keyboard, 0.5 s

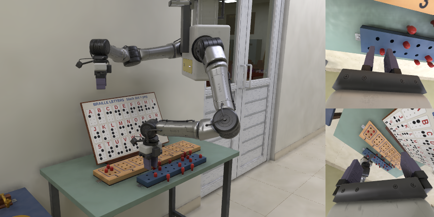R -284 184 1293, 0 100 0, -15 0 99, 94. L -51 529 1170, 0 100 0, 73 0 68, 26. Base. Camera 581, 0 22 98, 100 -1 0

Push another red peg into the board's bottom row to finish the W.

L> d19 f12 s6
